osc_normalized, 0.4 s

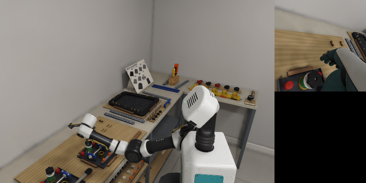R 646 -401 922, 0 0 -100, 44 -90 0, 94, tips 15 -8 124, 21 101 125, 4 102 125, -13 102 122, -27 96 106. Base. Camera 183 653 1773, 12 -90 -42, -99 -14 2

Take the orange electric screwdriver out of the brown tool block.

[0.000, -0.003, 0.351, 0.000, 0.000, 0.000, -0.38, 0.001, 0.037, 0.002, -0.001, -0.050, 0.002, 0.000, -0.050, 0.000, 0.000, -0.042, 0.000, 0.001, -0.019, 0.006, 0.000, 0.000, 0.000]
